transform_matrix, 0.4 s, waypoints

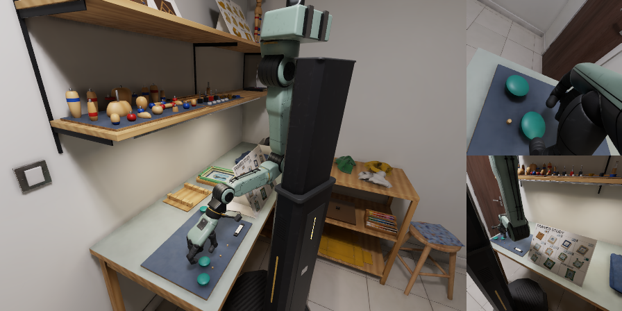R 59 371 48, 1 -1 -100, -8 100 -1, 35, tips 21 19 135, 20 94 137, 8 53 89, -13 49 79. Base. Camera -497 704 741, 71 -60 -38, -64 -77 3
matrix: -0.997 -0.075 0.006 0.059 -0.075 0.997 -0.008 0.371 -0.006 -0.008 -1.000 0.048; gripper: 0.035; thumb: 0.021 0.019 0.135; index: 0.020 0.094 0.137; middle: 0.008 0.053 0.089; ring: -0.013 0.049 0.079
base: 0.000 0.000 0.000

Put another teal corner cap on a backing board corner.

matrix: -0.997 -0.075 0.004 0.059 -0.075 0.997 -0.003 0.371 -0.003 -0.003 -1.000 0.046; thumb: 0.021 0.019 0.134; index: 0.021 0.093 0.136
